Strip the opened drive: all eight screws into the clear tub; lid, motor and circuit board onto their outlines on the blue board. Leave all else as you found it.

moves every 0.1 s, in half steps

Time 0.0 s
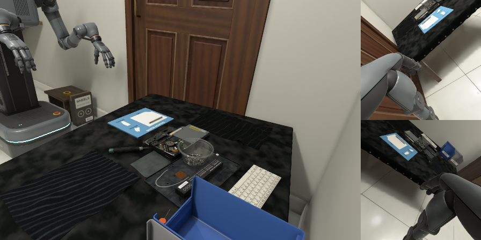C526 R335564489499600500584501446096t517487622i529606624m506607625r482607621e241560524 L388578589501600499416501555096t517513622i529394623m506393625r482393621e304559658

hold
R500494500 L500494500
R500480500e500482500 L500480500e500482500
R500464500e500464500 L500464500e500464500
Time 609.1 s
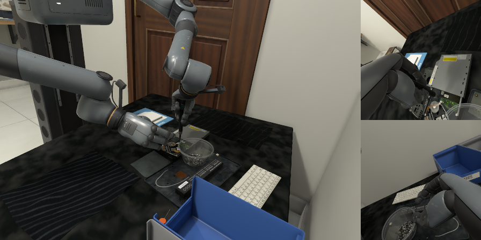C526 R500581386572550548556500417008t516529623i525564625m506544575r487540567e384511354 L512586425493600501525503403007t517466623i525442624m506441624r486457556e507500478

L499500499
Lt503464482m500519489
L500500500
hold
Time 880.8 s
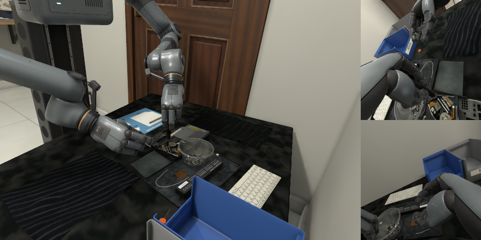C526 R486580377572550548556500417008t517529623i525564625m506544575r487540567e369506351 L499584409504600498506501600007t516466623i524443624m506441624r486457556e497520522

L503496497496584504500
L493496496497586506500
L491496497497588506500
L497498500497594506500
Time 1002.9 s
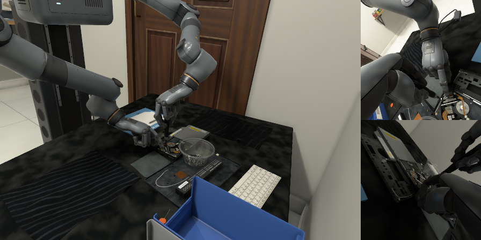C526 R480612412525596484596474493000t535577594i529610621m506540565r487537560e405515362 L498582410499600492590504544007t516466623i524443624m506441624r486457556e511502502

R500496500
hold
hold
hold
R496492501
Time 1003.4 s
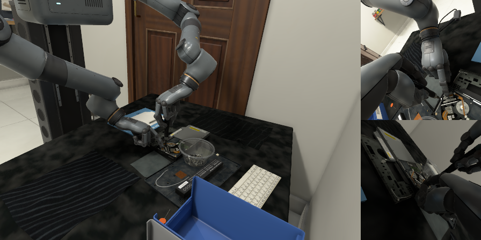C526 R480612412525596484596474493000t535577594i529610621m506540565r487537560e405515362 L498582410499600492590504544007t516466623i524443624m506441624r486457556e511502502

R490482499
R476470499
R463460497
R460456492506502497500
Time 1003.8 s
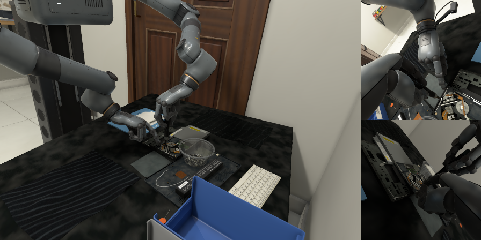C526 R475606411525596484596474493000t535577594i529610621m506540565r487537560e402512358 L498583410499600492590504544007t516466623i524443624m506441624r486457556e511502502

R465458485513506496500
R480468475520510494500
R498476467525514491500
R510480465530516490500
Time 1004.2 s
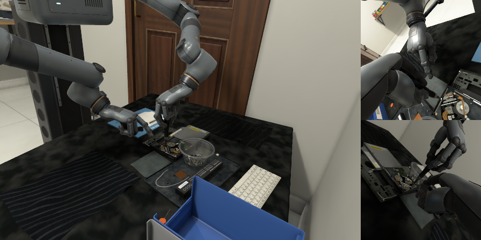C526 R470599408528596493595472484000t535577594i529610621m506540565r487537560e393506352 L498582410499600492590504544007t516466623i524443624m506441624r486457556e511502502

R514480463531516488500
R512482462531518488500
R512482462532518490500
R514482463531516488500
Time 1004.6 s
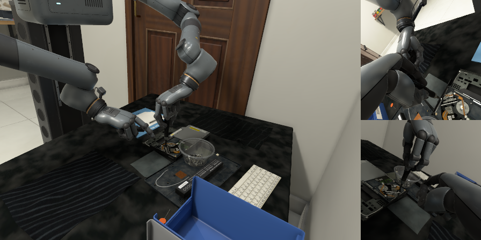C526 R474594399537592514588470463000t535577594i529610621m506540565r487537560e385503349 L498582410499600492590504544007t516466623i524443624m506441624r486457556e511502502

R512482462531518488500
R511482463531518488500
R511482463532518487500
R512482465534518488500
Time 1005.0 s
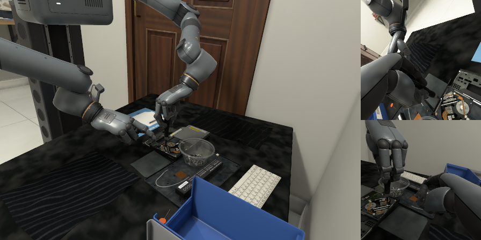C526 R476590393546585527581474447000t535577594i529610621m506540565r487537560e377503349 L498582410499600492590504544007t516466623i524443624m506441624r486457556e511502502

R512482465532516490500
R512482465531516488500
R511482463531518488500
R512482465531518488500
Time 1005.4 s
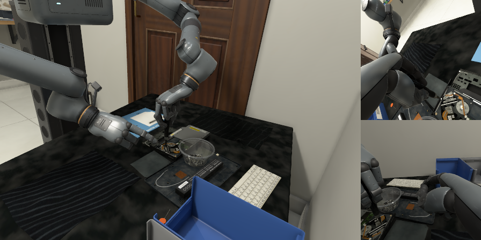C526 R480586385557572540571482432000t535577594i529610621m506540565r487537560e372503350 L498583410499600492590504544007t516466623i524443624m506441624r486457556e511502502

R512484465531518488500
R511484466531518488500
R510484470528516488500
R507488476521512493500
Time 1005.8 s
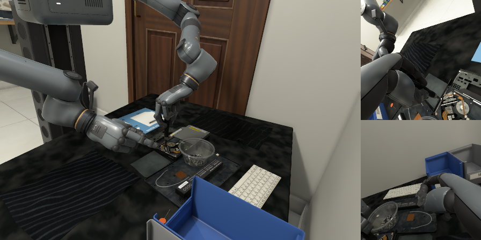C526 R483581377569554548559496419000t535577594i529610621m506540565r487537560e367506352 L498582410499600492590504544007t516466623i524443624m506441624r486457556e511502502

R504492484513508496500
R504496493506504497500
R501500499
hold
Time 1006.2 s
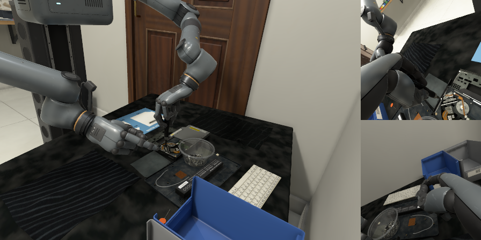C526 R484580375572550548556500417000t535577594i529610621m506540565r487537560e366507352 L498582410499600492590504544007t516466623i524443624m506441624r486457556e511502502

R499500501500500500500
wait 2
Rt500498502
Rt499484515i500499501m500501502
Rt493453530i500497502m500502505r500501502
Rt488426527i499496503m500502507r500501504
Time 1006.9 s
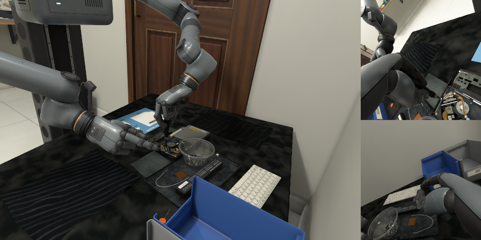C526 R483580375572550548556500417000t534560611i529609622m506541567r487538560e366507353 L498582410499600492590504544007t516466623i524443624m506441624r486457556e511502502

Rt486434513m500501506r500501505
Rt487453498m500502505r500502504
Rt492477495r500502503
hold
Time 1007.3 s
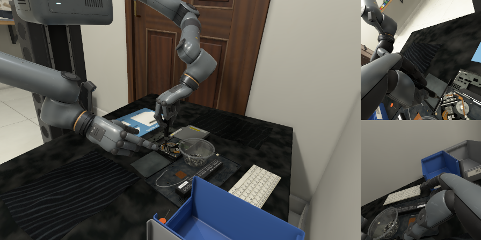C526 R483580375572550548556500417067t518491623i529606624m506543574r487540565e366507353 L498582410499600492590504544007t516466623i524443624m506441624r486457556e511502502

Rm500501501
Rt499508501i499495501r500500501
Rt500514501i499489501
Rt500516501i499488501
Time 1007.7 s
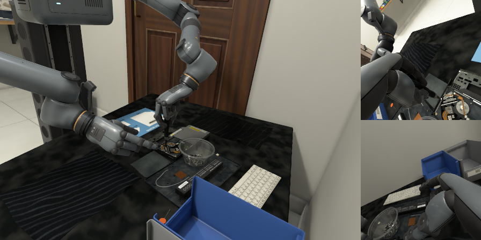C526 R483580375572550548556500417060t517496623i528599625m506544575r487540567e366507353 L498582410499600492590504544007t516466623i524443624m506441624r486457556e511502502

Rt500513500i499488500
Rt500513500i499488500
Rt500513500i499489500
Rt500513500i499488500
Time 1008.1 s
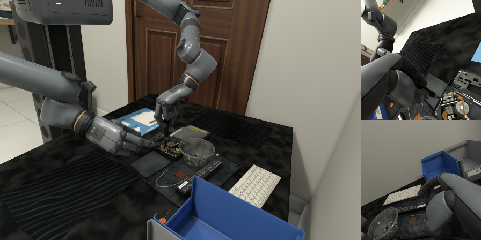C526 R483580375572550548556500417035t517512624i527584625m506544575r487540567e366507353 L498582410499600492590504544007t516466623i524443624m506441624r486457556e511502502

Rt500510500i499488500
Rt500507500i499488500
Rt500506500i499488500
Rt500507500i500494500
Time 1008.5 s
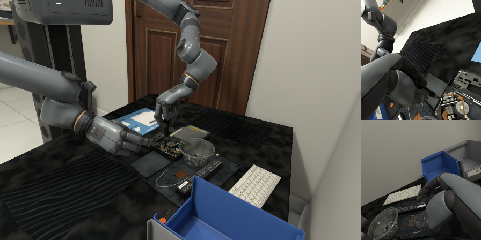C526 R483580375572550548556500417017t517523624i525569625m506544575r487540567e366507353 L498582410499600492590504544007t516466623i524443624m506441624r486457556e511502502

Rt500502500i500495500
Rt500503500
Ri500496499r500500499
Ri500497499m500500498r500500498
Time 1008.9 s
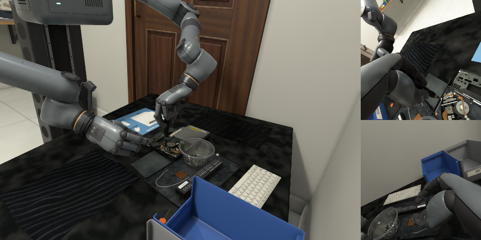C526 R483580375572550548556500417010t517527624i525563625m506544575r487540566e366507353 L498582410499600492590504544007t516466623i524443624m506441624r486457556e511502502

Ri500499500m500499500r500501500
Rt500501500i500502501m500500501r500500501
Rm500500501
Ri500501500
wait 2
R513502507 L500488500500490500500
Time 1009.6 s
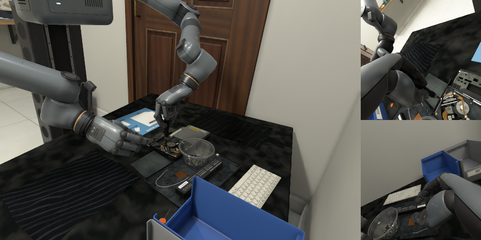C526 R483580375572550548556500417009t517528624i525564625m506544575r487540567e366507353 L498582410499600492590504544007t516466623i524443624m506441624r486457556e511502502

R527506518 L500476500500476500500
R544512532 L501460499501450499500
R558516540 L504448499501428499500
R567516546 L514442494500420500500
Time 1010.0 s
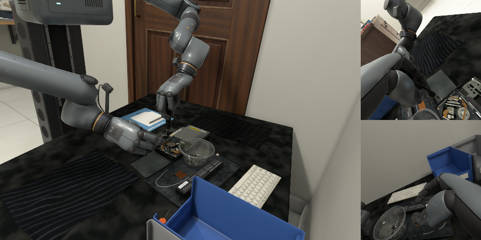C526 R494583382572550548556500417009t517528624i525564625m506544575r487540567e374512354 L499573409503600494564503577007t516466623i524443624m506441624r486457556e513497512

R571518550 L530446487499424501500
R574520550 L549454478499436501500
R573520549 L565464474500448500500
R571518547 L570470474500456500500
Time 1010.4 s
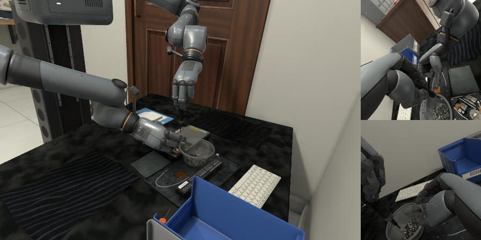C526 R511587393572550548556500417009t517528624i525564625m506544575r487540567e390519360 L511563404505600495524504597007t516466623i524443624m506441624r486457556e513495517

R567516546 L566476475500462500500
R551512536 L551484483499472499500
R533508524 L530494490499484499500
R517504511 L513498496
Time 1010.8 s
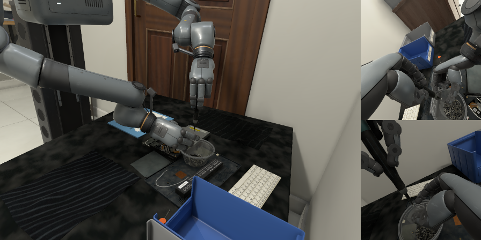C526 R521590400572550548556500417009t517528624i525564625m506544575r487540567e402522367 L520561401506600495506504600007t516466623i524443624m506441624r486457556e513496515

L503500500500498500500
L500500500
hold
Rt500503500i500497500 L500500500
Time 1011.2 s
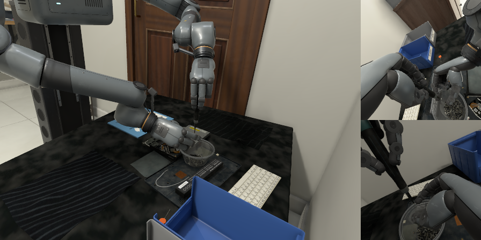C526 R521590400572550548556499417009t517528624i525564625m506544575r487540567e403523368 L520561401506600495506504600007t516466623i524443624m506441624r486457556e513496515

Rt500505500i500495500 L499512501
Rt500505500i500495500 L499524501
Rt500505500i500494500 L500526500
Rt500505500i500494500 L500524500
